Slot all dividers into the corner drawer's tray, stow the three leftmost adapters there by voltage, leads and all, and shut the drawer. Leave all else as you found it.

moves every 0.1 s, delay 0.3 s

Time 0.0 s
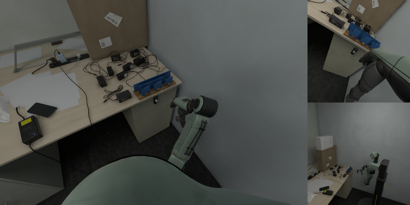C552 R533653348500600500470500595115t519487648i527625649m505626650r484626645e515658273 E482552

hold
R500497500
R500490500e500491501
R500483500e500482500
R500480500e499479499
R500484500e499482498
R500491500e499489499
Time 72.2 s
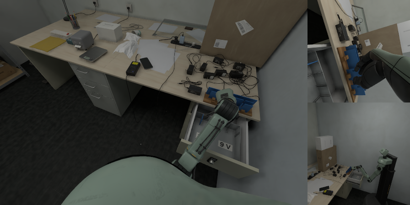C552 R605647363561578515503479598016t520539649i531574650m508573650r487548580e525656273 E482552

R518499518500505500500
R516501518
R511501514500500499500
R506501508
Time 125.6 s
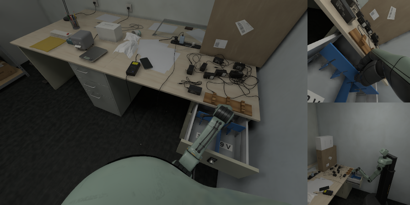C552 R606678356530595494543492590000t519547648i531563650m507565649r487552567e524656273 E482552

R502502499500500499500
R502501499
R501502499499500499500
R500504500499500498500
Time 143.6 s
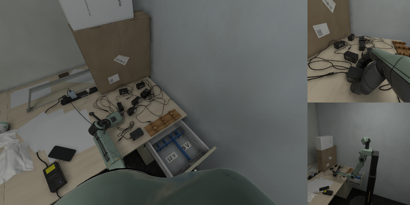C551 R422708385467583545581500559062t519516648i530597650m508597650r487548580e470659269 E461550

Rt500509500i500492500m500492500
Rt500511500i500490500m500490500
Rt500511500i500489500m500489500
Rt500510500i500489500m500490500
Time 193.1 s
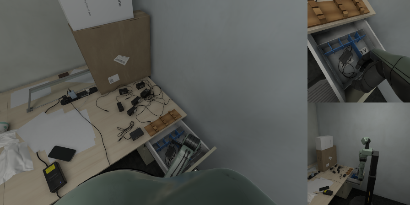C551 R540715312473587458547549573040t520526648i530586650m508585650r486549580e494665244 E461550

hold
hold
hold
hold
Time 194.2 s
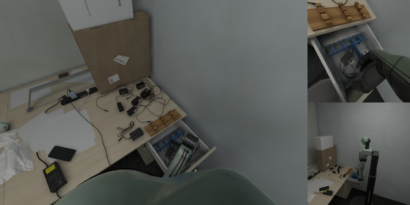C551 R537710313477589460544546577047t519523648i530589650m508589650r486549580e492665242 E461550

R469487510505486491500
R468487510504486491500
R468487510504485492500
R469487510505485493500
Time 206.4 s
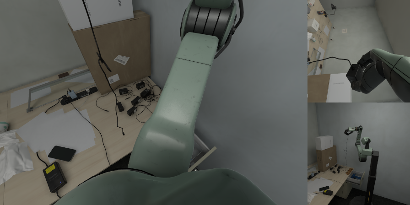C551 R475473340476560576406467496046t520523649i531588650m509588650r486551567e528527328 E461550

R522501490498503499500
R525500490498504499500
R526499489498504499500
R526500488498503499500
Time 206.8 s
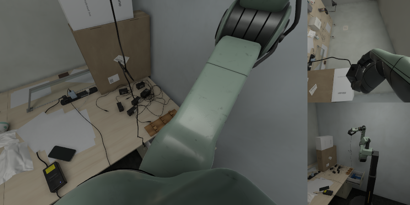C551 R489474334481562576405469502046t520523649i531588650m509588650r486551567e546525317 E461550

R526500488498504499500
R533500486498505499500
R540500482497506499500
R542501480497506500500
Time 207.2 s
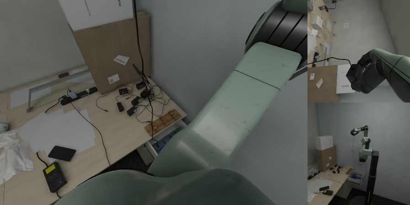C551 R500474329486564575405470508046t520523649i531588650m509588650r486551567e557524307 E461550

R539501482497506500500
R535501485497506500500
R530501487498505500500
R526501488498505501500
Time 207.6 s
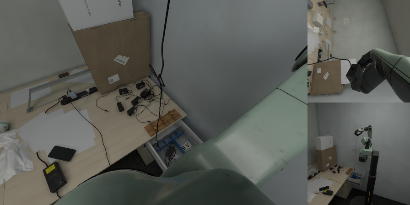C551 R518475321493567574406471518046t520523649i531588650m509588650r486551567e570524290 E461550

R525500489498505502500
R521500491498505501500
R518501492498505501500
R513506494499504502500
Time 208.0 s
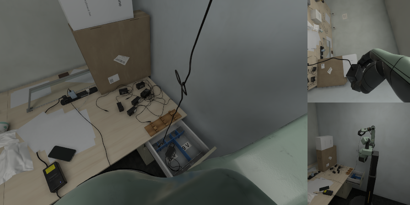C551 R530475316498569572408471525046t520523649i531588650m509588650r486551567e578525276 E461550

R510513496499504502500
R507526497499503501500
R504534498499503501500
R502524500
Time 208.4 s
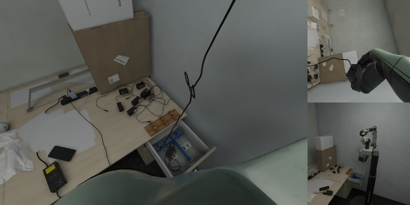C551 R539477312501571571411468533046t520523649i531588650m509588650r486551567e582527269 E461550

hold
hold
hold
hold
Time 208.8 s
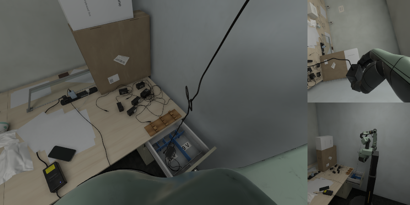C551 R541488311503571570413468536046t520523649i531588650m509588650r486551567e585538268 E461550

hold
hold
hold
R499500499
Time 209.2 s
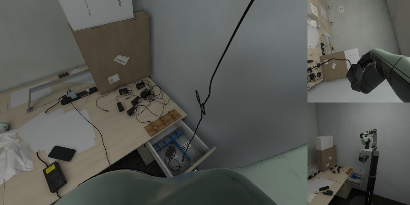C551 R541488311503572570412468536046t520523649i531588650m509588650r486551567e586538268 E461550

hold
hold
hold
hold
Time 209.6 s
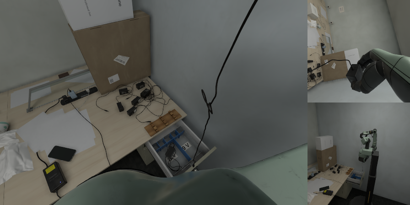C551 R541488311502572570412468536046t520523649i531588650m509588650r486551567e586538268 E461550

hold
hold
hold
hold
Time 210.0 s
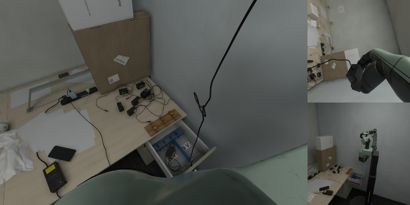C551 R541488311502572570412468536046t520523649i531588650m509588650r486551567e586538268 E461550

hold
hold
hold
hold
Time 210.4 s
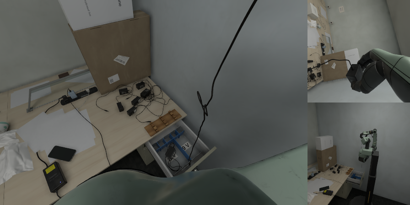C551 R541488311502572570412468536046t520523649i531588650m509588650r486551567e586538268 E461550

hold
hold
Rt501529493m499487496
hold
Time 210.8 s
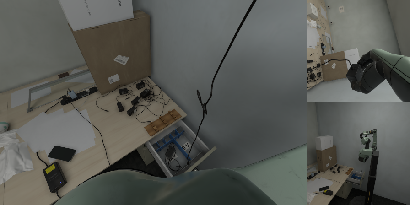C551 R541488311502572570412468536046t520523649i531588650m509588650r486551567e586538268 E461550

hold
hold
hold
hold
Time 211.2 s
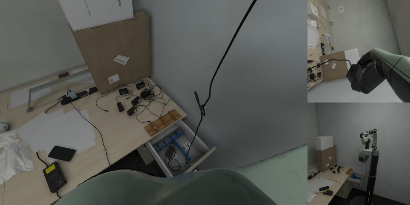C551 R541488311502572570412468536046t520523649i531588650m508588650r486551567e586538268 E461550

hold
hold
hold
hold
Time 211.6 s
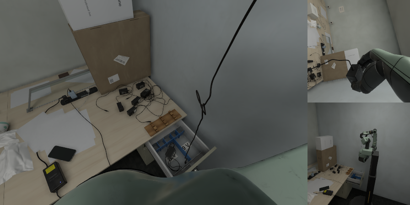C551 R541488311502572570412468536046t519523649i531588650m508588650r486551567e586538268 E461550

hold
hold
hold
hold
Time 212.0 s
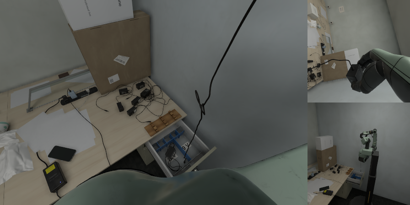C551 R541488311502572570412468536046t519523649i531588650m508588650r486551567e586538268 E461550

hold
hold
hold
hold
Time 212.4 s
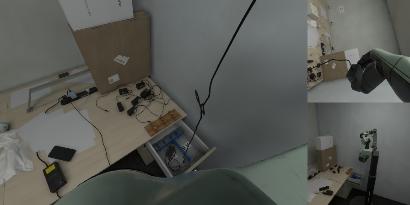C551 R541488311502572570412468536046t519523649i531588650m508588650r486551567e586538268 E461550

hold
hold
hold
hold
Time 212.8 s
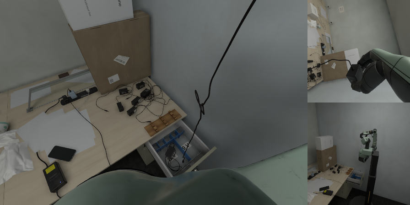C551 R541488311502572570412468536046t519523649i531588650m508588650r486551567e586538268 E461550

hold
hold
hold
hold
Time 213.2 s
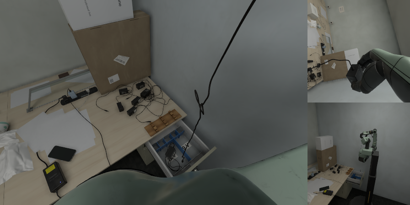C551 R541488311502572570412468536046t519523649i531588650m508588650r486551567e586538268 E461550

hold
hold
hold
hold
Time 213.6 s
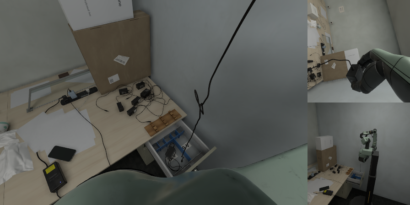C551 R541488311502572570412468536046t519523649i531588650m508588650r486551567e586538268 E461550

hold
hold
hold
hold
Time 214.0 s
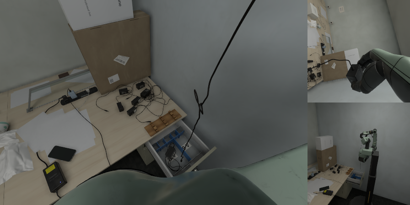C551 R541488311502572570412468536046t519523649i531588650m508588650r486551567e586538268 E461550

hold
hold
hold
hold
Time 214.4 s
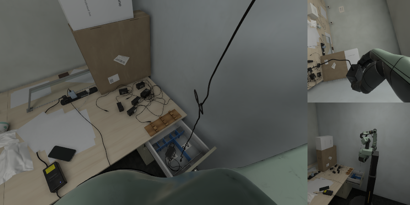C551 R541488311502572570412468536046t519523649i531588650m508588650r486551567e586538268 E461550

hold
hold
hold
hold
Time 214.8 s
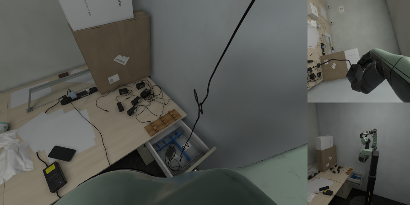C551 R541488311502572570412468536046t519523649i531588650m508588650r486551567e586538268 E461550

hold
hold
hold
hold
hold
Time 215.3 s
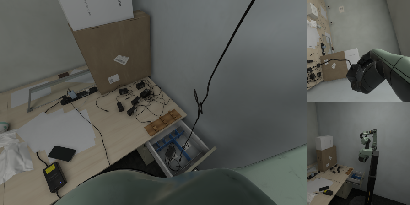C551 R541488311502572570412468536046t519523649i531588650m508588650r486551567e586538268 E461550

hold
R499510504500501500500
R499523509499502501500
R500535507499503501500
R501544502499503501500
R501548499499502501500
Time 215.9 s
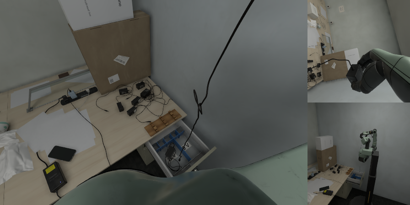C551 R541490312503572570413468537046t519523649i531588650m508588650r486551567e586539269 E461550

R501549497499502502500
R501549498499502502500
R501549500499502502500
R501549500498502502500
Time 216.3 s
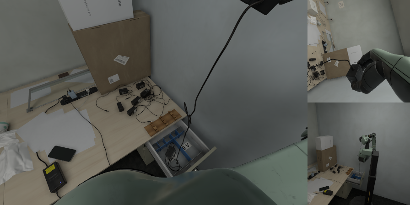C551 R541509313505573568415467541046t519523649i531588650m508588650r486551567e588557271 E461550

R501549499498502502500
R501548497498502503500
R501548496498503503500
R502549496499503503500
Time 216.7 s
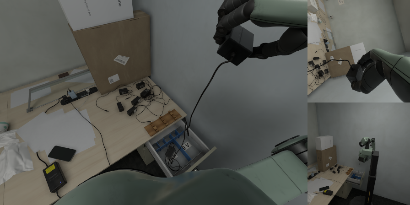C551 R542532313505574568418465545046t519523649i531588650m508588650r486551567e587580270 E461550

R502550497499503503500
R502549497498504503500
R502549497498504504500
R504548499499504504500
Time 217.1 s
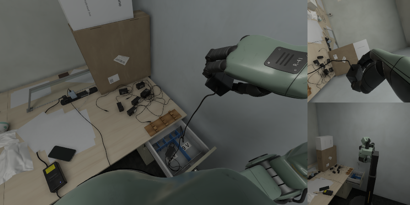C551 R542554312505575566421462549046t519523649i531588650m508588650r486551567e581604266 E461550

R506548503499505504500
R506548506499506503500
R506548508498506503500
R506547509498507503500
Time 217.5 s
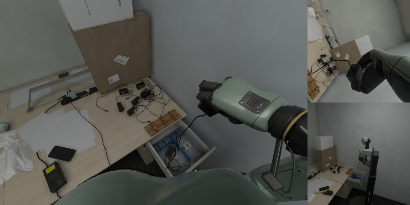C551 R544577311505576565427458554046t519523649i531588650m508588650r486551567e567629260 E461550

R506547509498508502500
R505548509497509501500
R504547509497509501500
R503547509496510500500
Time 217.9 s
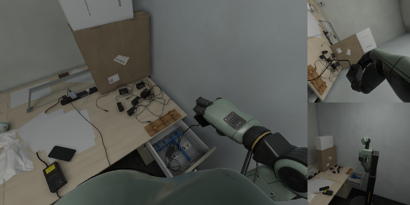C551 R547596314506577563434456560046t519523649i531588650m508588650r486551567e546648256 E461550

R503546510495511499500
R503546509495511498500
R502547507494511497500
R499547505494511497500
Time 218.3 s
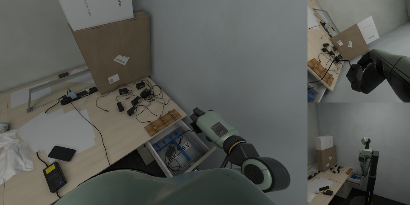C551 R549621319513581557445458572046t519523649i531588650m508588650r486551567e523660251 E461550

R498546503494511496500
R498546502493511496500
R498546502493511496500
R498547502494510496500
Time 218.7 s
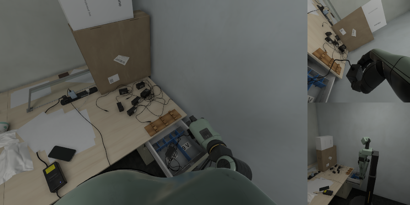C551 R550643322524585546457466584046t519523649i531588650m508588650r486551567e501665245 E461550

R497546502494510496500
R497546502494509496500
R497546502495508496500
R497547502495507496500
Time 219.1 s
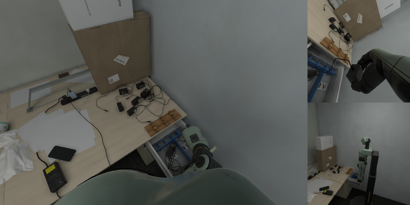C551 R550664322535588532470478593046t519523649i531588650m508588650r486551567e484665235 E461550

R496546503495507496500
R495546503496506496500t503529493i498484496m500487496
R495546502496506497500
R495546502496506497500
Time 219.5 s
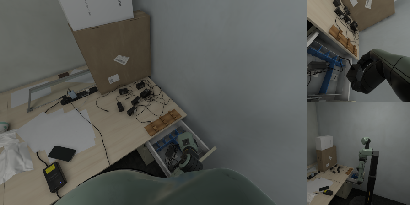C551 R549686322543589518481489598046t519523649i531588650m508588650r486551567e476663225 E461550

R495545502497505497500
R495542499498503498500
R496538496
R496535495
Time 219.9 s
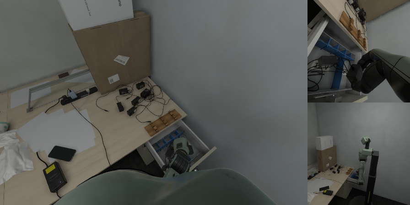C551 R547705321547588507489497599046t519523649i530588650m508588650r486551567e476662219 E461550

R496534495
R497532496
R498529497
R499525498
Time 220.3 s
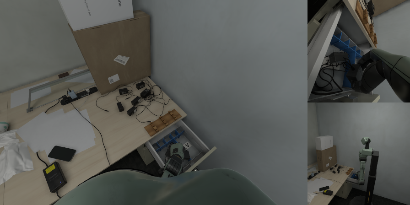C551 R545725319550587503493501600046t520523649i530588650m508588650r486551567e476662217 E461550

R499521499
R500517500
R500514501
R500510500
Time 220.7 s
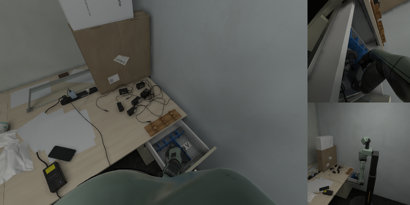C551 R544739318550587503493501600046t520523649i530588650m508588650r486551567e476662217 E461550

R500506500t502531493i499484497m499484496
R500503500
hold
hold
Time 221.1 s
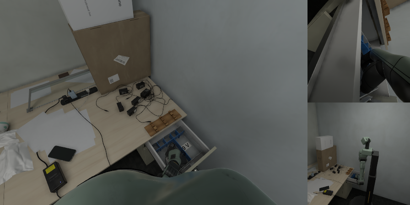C551 R544746318550587503493500600046t520523649i530588650m508588650r486551567e477662219 E461550

R500500500t502530493
Rt502522496i499490498m500490497r500499503
Rt501506499i500500499m500500499r500499506
Rt500496500i500507500m500507500r500500509
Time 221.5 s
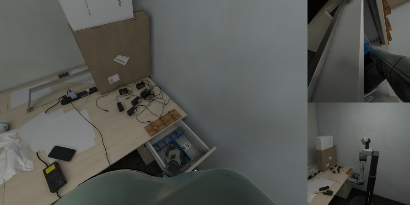C551 R544746318550587503493500600046t519522649i531587650m508587650r486551567e477662220 E461550

Rt500494500i500508500m500508500r500499507
Rt499493500i500507501m500507500r500499506
Rt500496500i500506500m500503500r500498504
Rt500499500
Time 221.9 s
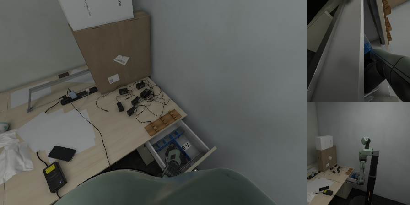C551 R544746318550587503493500600048t520522649i531589650m508589650r486550572e477662220 E461550

R500499500
R500492500t500501500i500501500
R500484500i500499500
R499475500
